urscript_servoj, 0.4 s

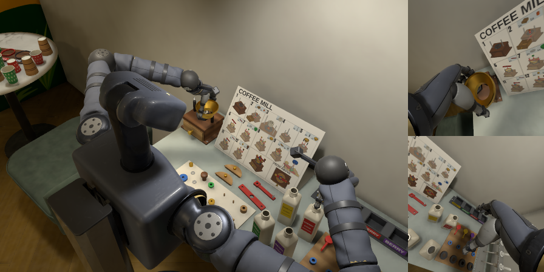R joints 105 85 -87 131 -104 77 -133, 441 -329 1140, 0 0 -100, 100 0 0, 96, tips 15 -12 123, 21 106 124, 4 106 125, -13 107 122, -28 104 102. L joints 106 56 -117 106 57 -61 78, 585 292 1015, 0 -1 -100, -96 -26 0, 93, tips 15 10 124, 21 -99 125, 4 -97 125, -13 -92 121, -28 -92 108. Torso joints 747. Base. Camera -221 -497 1939, 51 51 -70, 70 -71 -1
servoj([1.8407, 1.4827, -1.5213, 2.2801, -1.8104, 1.3477, -2.3172]) # right
rq_move(0) # right
set_thumb([0.015, -0.012, 0.123]) # right
set_index([0.021, 0.106, 0.124]) # right
set_middle([0.004, 0.106, 0.125]) # right
set_ring([-0.013, 0.107, 0.122]) # right
set_little([-0.028, 0.104, 0.102]) # right
servoj([1.8478, 0.9774, -2.0474, 1.8577, 0.9997, -1.0621, 1.3613]) # left
rq_move(8) # left
set_thumb([0.015, 0.010, 0.124]) # left
set_index([0.021, -0.099, 0.125]) # left
set_middle([0.004, -0.097, 0.125]) # left
set_ring([-0.013, -0.092, 0.121]) # left
set_little([-0.028, -0.092, 0.108]) # left
set_torso([0.747])
set_base([0.000, 0.000, 0.0000])

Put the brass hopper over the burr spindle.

servoj([1.8402, 1.4837, -1.5221, 2.2801, -1.8112, 1.3465, -2.3180]) # right
servoj([1.8957, 0.9704, -2.0058, 1.7241, 1.1056, -1.1335, 1.2897]) # left
rq_move(47) # left
set_thumb([0.015, -0.004, 0.126]) # left
set_index([0.020, -0.090, 0.126]) # left
set_middle([0.005, -0.090, 0.125]) # left
set_ring([-0.013, -0.091, 0.122]) # left
set_little([-0.028, -0.093, 0.108]) # left
set_base([0.000, 0.000, -0.0003])
